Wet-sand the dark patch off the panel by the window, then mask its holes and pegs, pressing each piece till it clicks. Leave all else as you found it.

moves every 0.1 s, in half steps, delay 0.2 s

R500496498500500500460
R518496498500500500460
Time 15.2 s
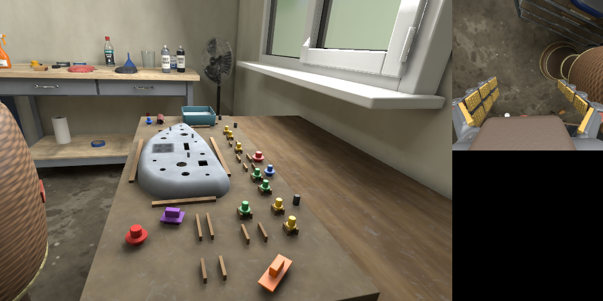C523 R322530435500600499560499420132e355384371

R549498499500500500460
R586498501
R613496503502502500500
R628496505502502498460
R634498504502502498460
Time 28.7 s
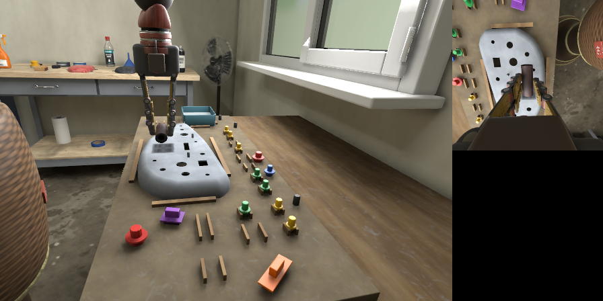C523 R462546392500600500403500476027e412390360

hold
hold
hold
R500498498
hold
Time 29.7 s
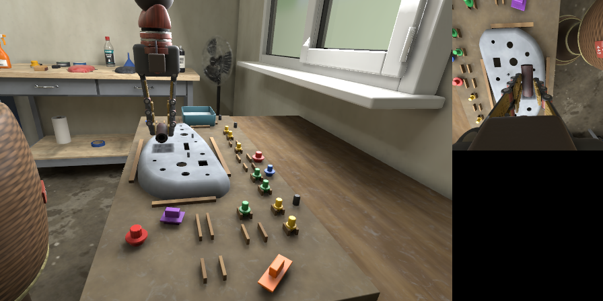C523 R462546393500600500403500477027e413390361

R517510574
R514528562
R508548543
R503556522
R502552508
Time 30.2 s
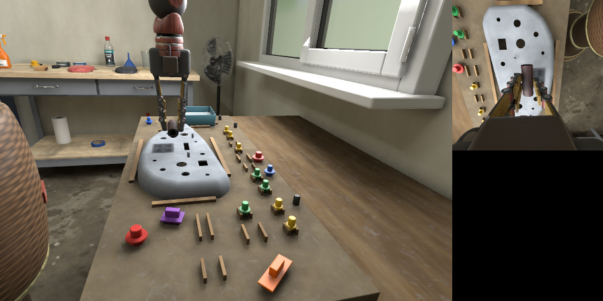C523 R466550409499600499403499476027e419397372

R500538498
R497522497
R497506497
hold
hold
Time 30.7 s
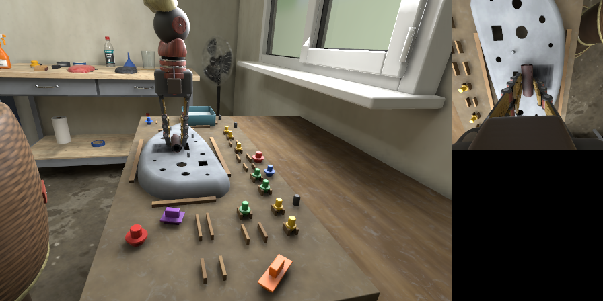C523 R467560411500600500403500477028e423402376

R482506492
R462506488
R434506482
R418506476
R425506476
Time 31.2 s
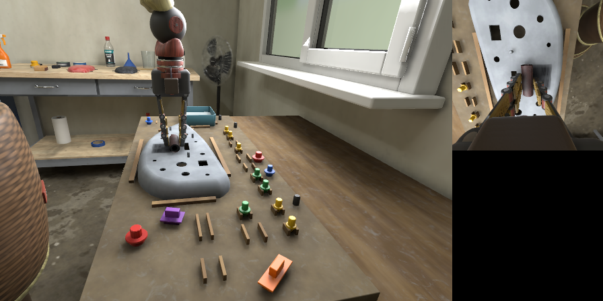C523 R463560411501600500403501476027e420400375

R445506482
R484506491
R520506499
R555506508
R575504514
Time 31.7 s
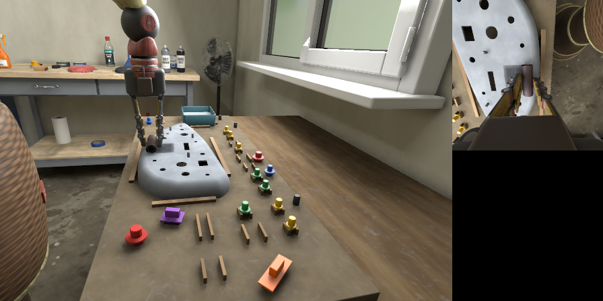C523 R451560408500600500403500477027e416398375

R571504513
R549504507
R510504498
R475504489
R441504483
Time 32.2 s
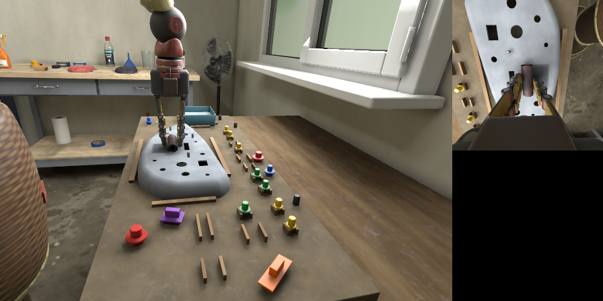C523 R465560411499600500403499477027e423401376

R421504477
R425504478
R445504482
R484504491
R520504499
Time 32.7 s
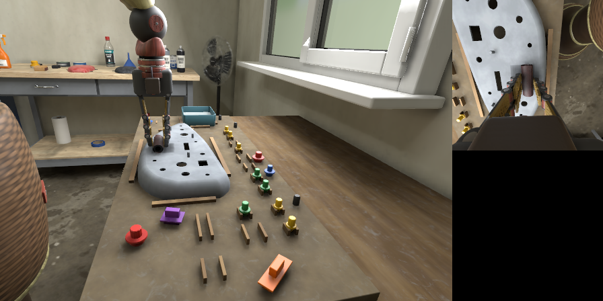C523 R452560408501600500403501477027e415398374

R555504508
R575504514
R571504513
R551504509
R512504497
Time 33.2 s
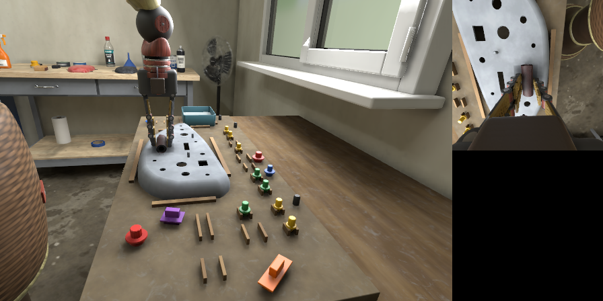C523 R461560410499600500403499477027e422401376

R475504489
R438504481
R419504478
R425504478
R447504483
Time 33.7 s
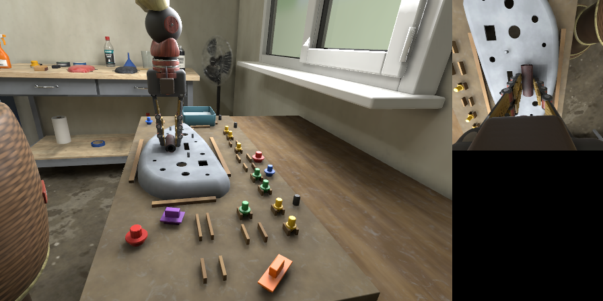C523 R459560410501600500403501477027e418399375

R486504491
R520504499
R555504508
R573504514
R571504513
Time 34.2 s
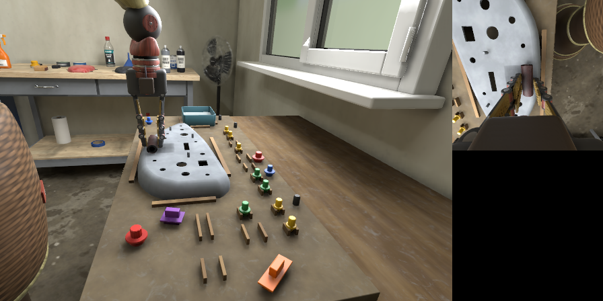C523 R454560408499600500403499477027e418399375

R551504507
R512504497
R475504489
R441504483
R419504478
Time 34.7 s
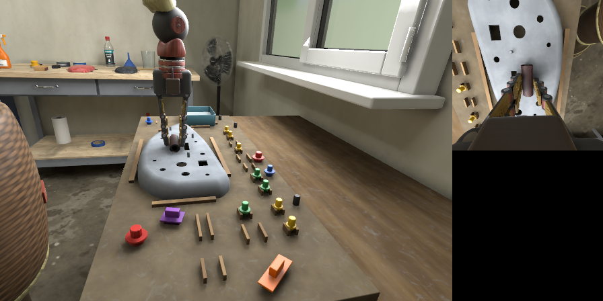C523 R465560411500600500403500477027e421401376

R425504478
R445504482
R486504491
R521504501
R556504510
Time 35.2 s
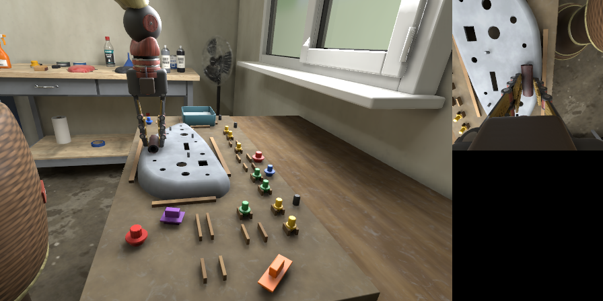C523 R451560408501600500403501477027e415398374

R573504514
R570504511
R553504508
R527504502
R510504498
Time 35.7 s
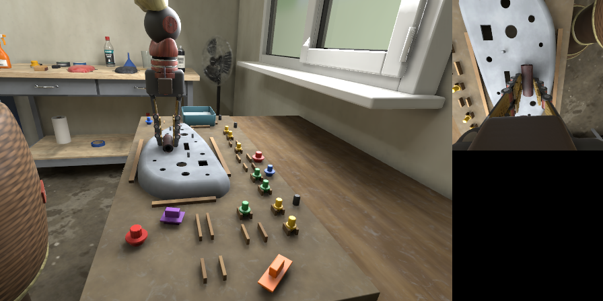C523 R464560411499600500403499476027e423402376

hold
hold
hold
R484504491
R462504488
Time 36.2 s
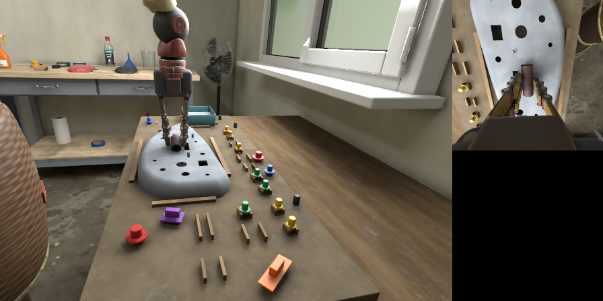C523 R466560411500600500403500477027e423402376

R434504482
R419504478
R425504478
R447504482
R486504491
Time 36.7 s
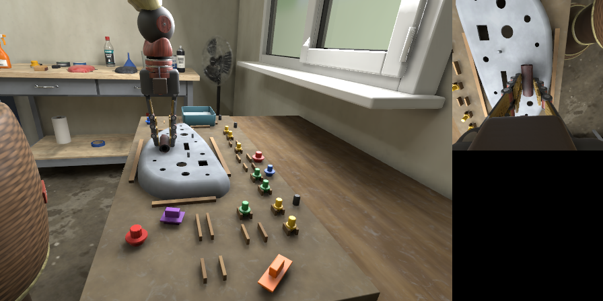C523 R455560409501600500403501476027e416398375

R520504499
R555504508
R573504514
R571504513
R551504507
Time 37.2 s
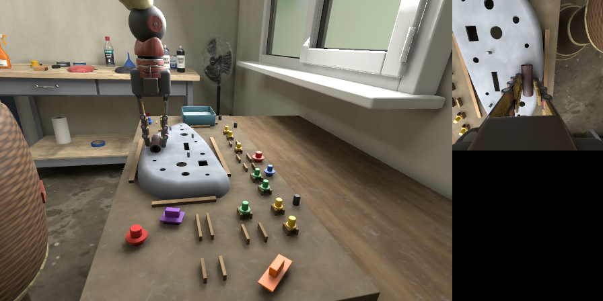C523 R457560409499600500403499477027e420400375

R512504497
R475504489
R441504483
R419504478
R425504478
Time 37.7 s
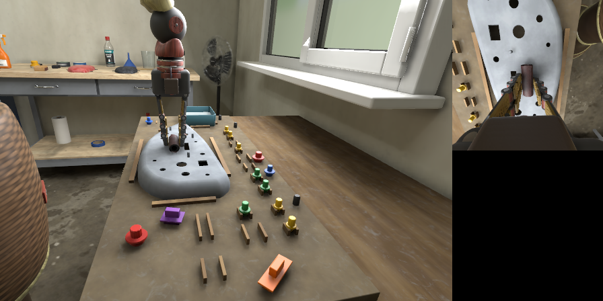C523 R463560411500600500403500477027e420400375

R447504482
R486504491
R520504499
R555504508
R573504514
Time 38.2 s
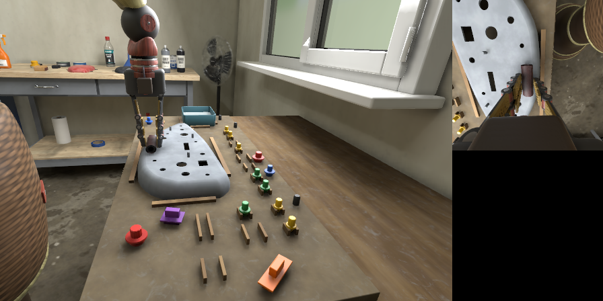C523 R451560408500600500403500476027e416398375

R571504513
R553502508
R529494502
R510478500
R501454494
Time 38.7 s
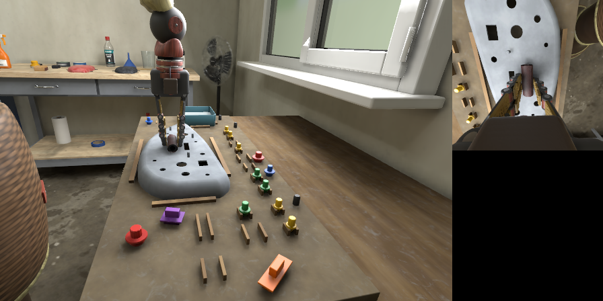C523 R466560411499600500403499477027e423402376

R497436486
R493436469
R489448453
R485470434
R485484425
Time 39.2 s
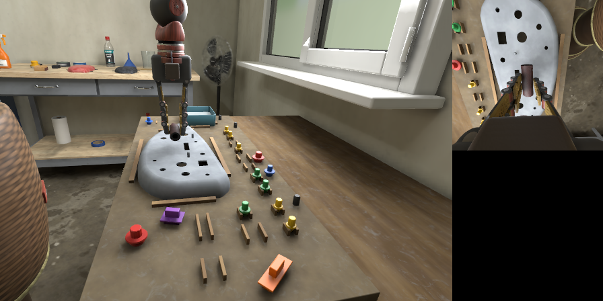C523 R466548408500600500403500476027e416394368

R484496432
R488496447
R491498471
R497498488
hold
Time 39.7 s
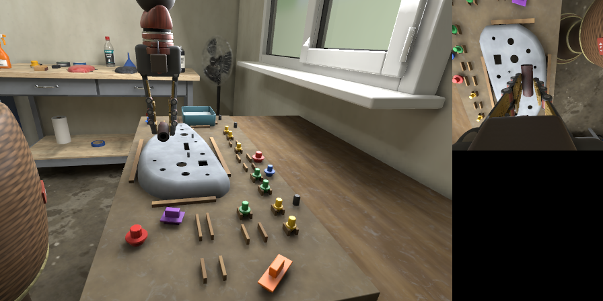C523 R462546393500600501403500476027e412390360

hold
hold
hold
hold
R492496528
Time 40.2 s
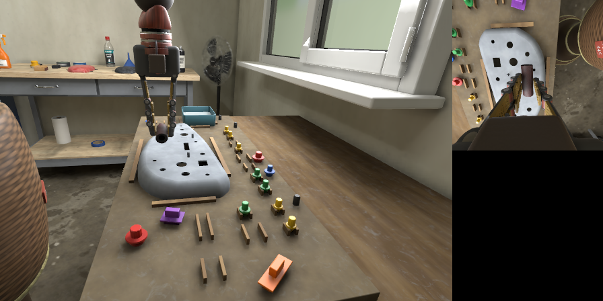C523 R462546392500600500403500476027e412390361

R483496561
R475498596
R467498614
R463496625
R464496627
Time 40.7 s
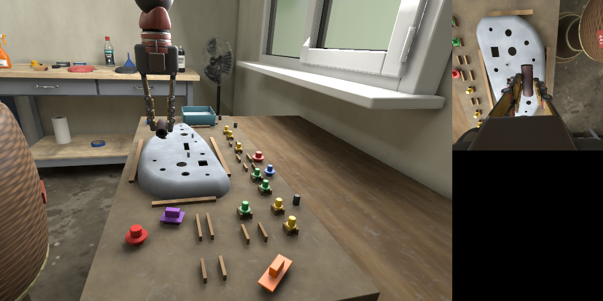C523 R459546406500600499403500477027e411392369

R464496627
R464496627504502501500
R464496627
R464496627
R466496629
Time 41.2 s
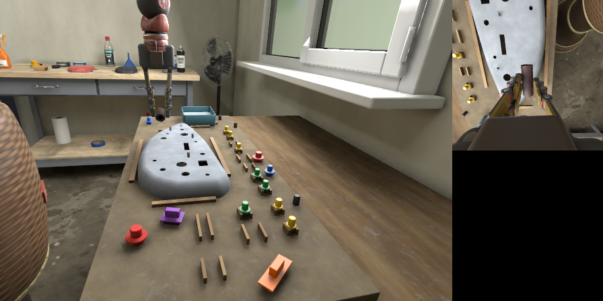C523 R449546439500600499403500477027e409397386

R464496627
R464498627
R464504627
R467516625
R468530620
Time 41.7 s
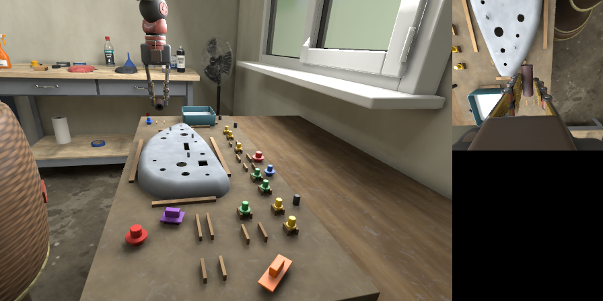C523 R440546471500600499403500477027e405407404

R472552601
R478568581
R486574546
R495564522
R499544504
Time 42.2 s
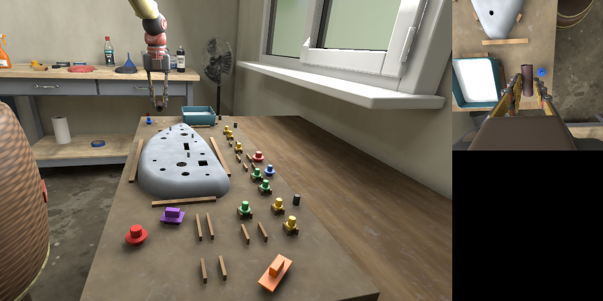C523 R433559498500600499403499477027e405425421

R502528498502500500514
R502514498
R499508496
R500502498
hold
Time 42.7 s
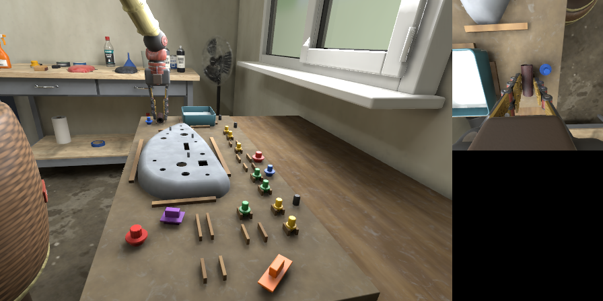C523 R433569500500600500403500477028e405430424

hold
hold
hold
hold
R499496496
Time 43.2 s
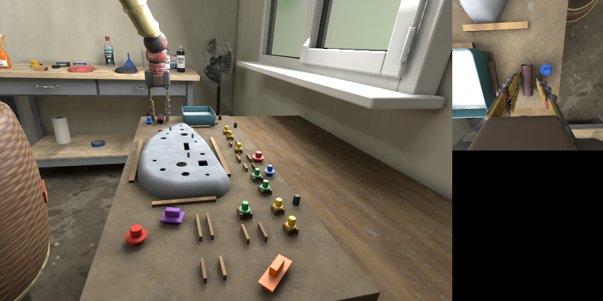C523 R433569500500600500403500477042e405430424

hold
R499494496
hold
hold
hold
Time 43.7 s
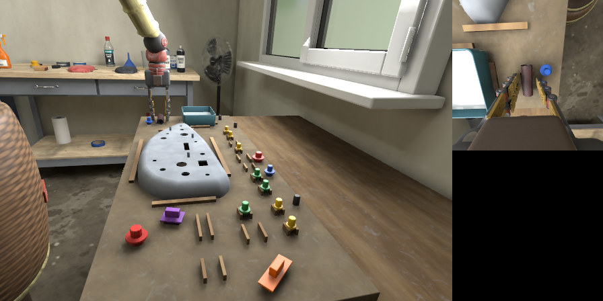C523 R432569499500600500403500477042e405430424

R499486496
R499476496500500500481
R494464491
R484462483
R467468473
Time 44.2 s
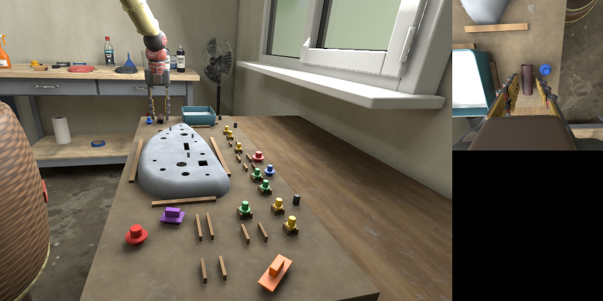C523 R432566499500600500403500477042e405428423

R454482461
R454492461
R464494469
R481496482
R494496493
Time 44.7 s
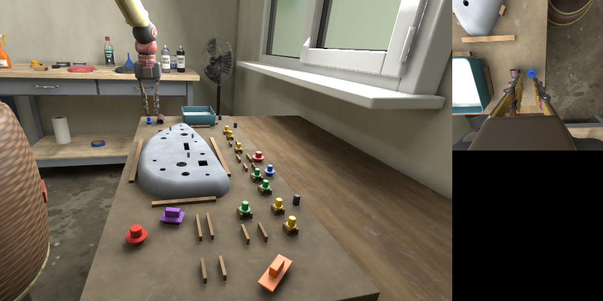C523 R424562492500600500403500477023e399420418

hold
hold
hold
R505500495
R509506494
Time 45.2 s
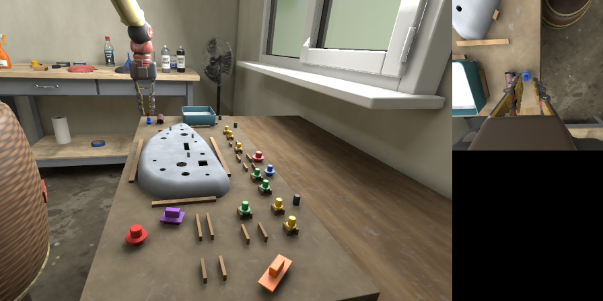C523 R422562491500600500403500477023e399419417

R509514494
R503518495
R499518496
R498514498502500500477
R500508498
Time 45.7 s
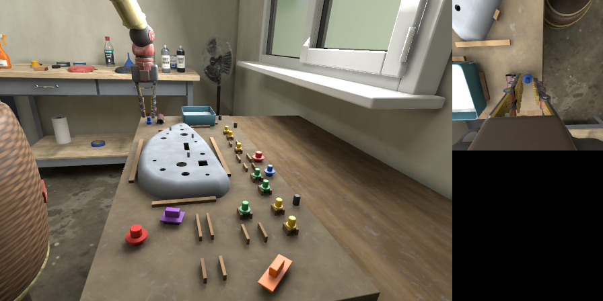C523 R424565490500600500403500477023e400422419

R499504496
R499500496
hold
hold
hold
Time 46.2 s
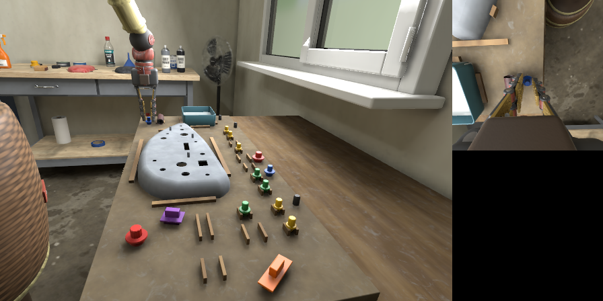C523 R423568490500600500403500477015e400423419

hold
hold
R500482498
R501464496
R507452484
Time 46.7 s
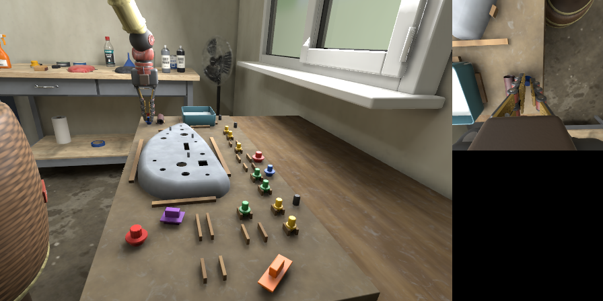C523 R423568490500600500403500477010e400422419

R514452464
R528460436
R540466413
R550478394
R552484387498500500500
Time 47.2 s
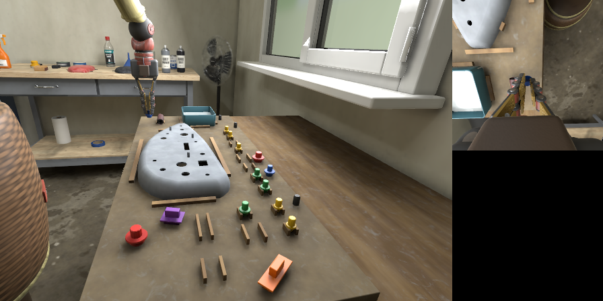C523 R427558482500600501403500477010e402412409

R554492385
R554494385
R553498383
R554498385
R551498390
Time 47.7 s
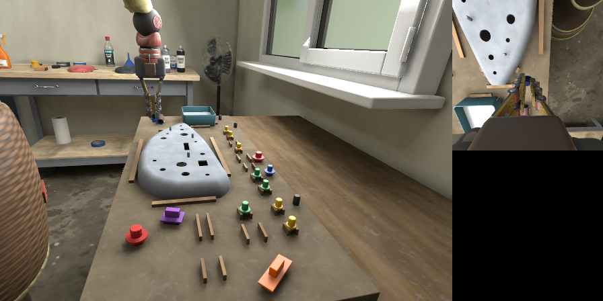C523 R441556454499600501403500477010e409404394

R545498401
R535502422
R524504445
R514504472
hold
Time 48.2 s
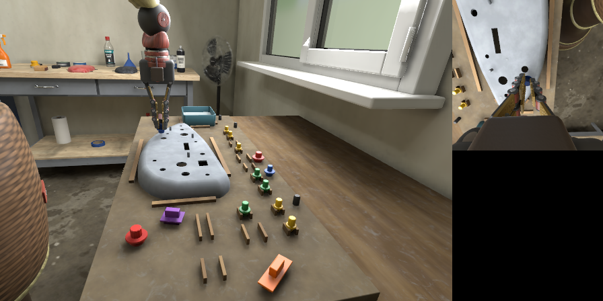C523 R452556430499600501403499477010e414401383

hold
hold
R499496496
hold
hold
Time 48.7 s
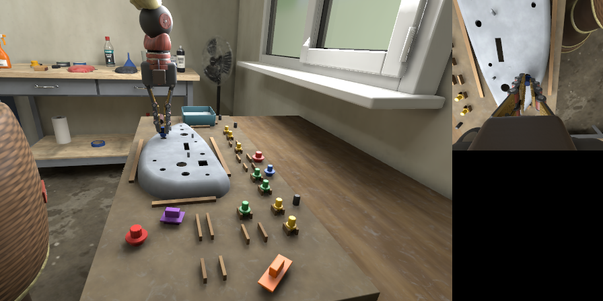C523 R453557428500600500403500477010e415401383

hold
hold
hold
hold
hold
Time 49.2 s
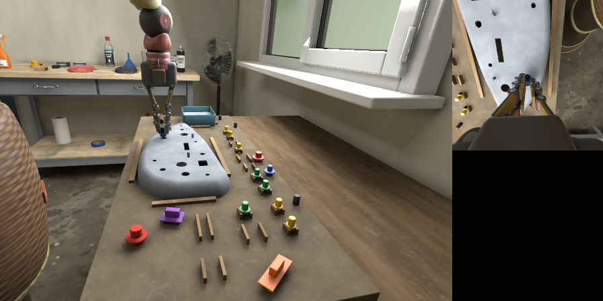C523 R453557428500600500403500477010e415401383

R501498494
R502500491
R503504493
R501508496
R500512498
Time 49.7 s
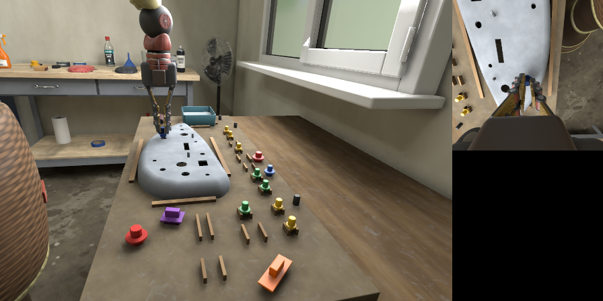C523 R454557428500600500403500477010e415401383

R498514498
R497520497
R497528495
R494532491
R493538489
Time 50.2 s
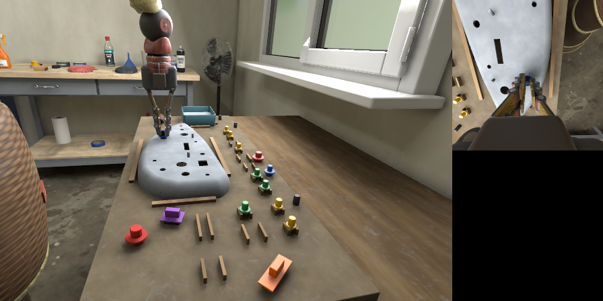C523 R454560428500600500403500477010e416403385

R491546488
R491542488
R491544486
hold
hold
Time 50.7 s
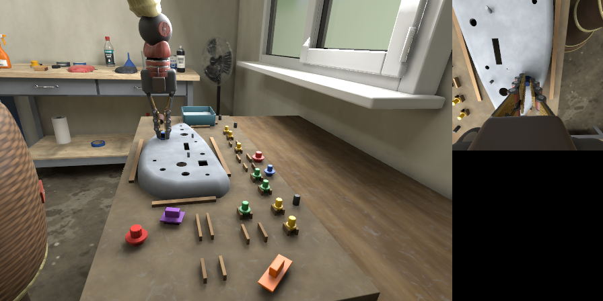C523 R454562428501600502403501477010e417404385

R494522491
R499504496497500503513
R499498496
R499496496
R499494496
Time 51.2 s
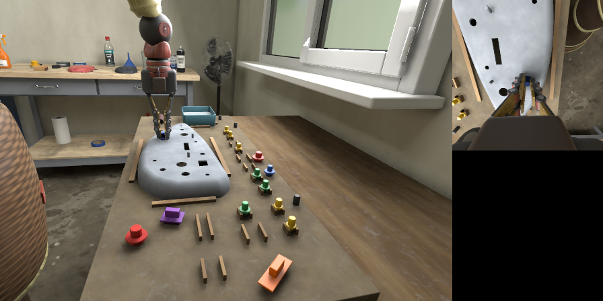C523 R454562428499600500403499477010e417404385

hold
hold
hold
hold
R500480498
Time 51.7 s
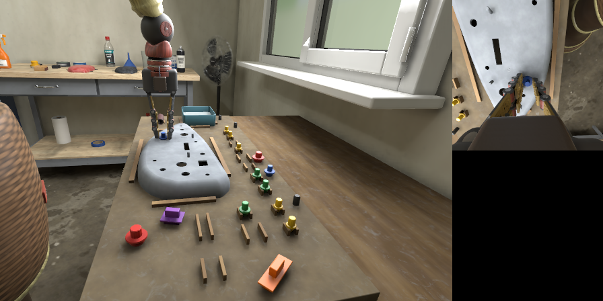C523 R454561427499600500403499477023e417403385

R503466495
R520462479
R539476456
R567486433
R586494419e548502466
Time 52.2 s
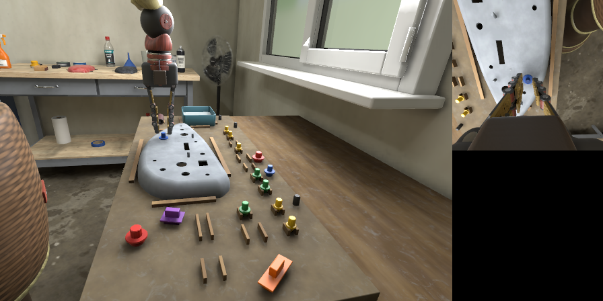C523 R456556425499600500403499477023e416400380

R594498409500500498500
R597498404
R596498402
R596498402
R596498402
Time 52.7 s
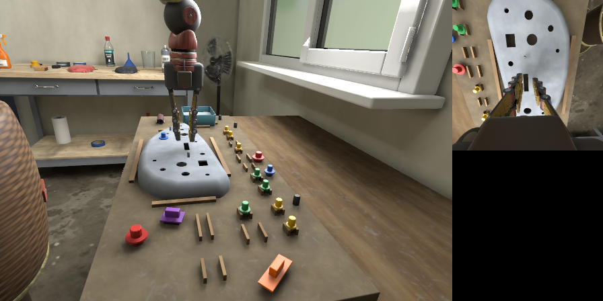C523 R478555405499600501403499477023e428401369

R598498401
R599498403
R597500404
R597500404
R597502406
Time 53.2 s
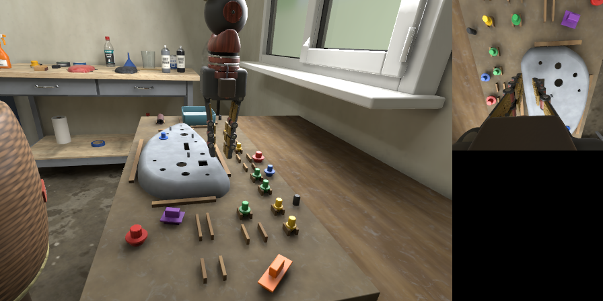C523 R503555381499600501403499477023e441406357

R592508409
R582516418
R562522439
R539526462
R517516484498500498500
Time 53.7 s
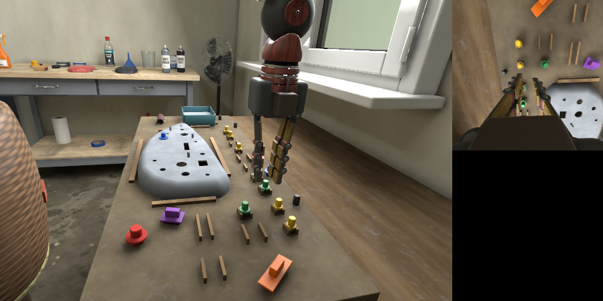C523 R526558358499600502403499477023e454415346

hold
hold
hold
R498498500
hold
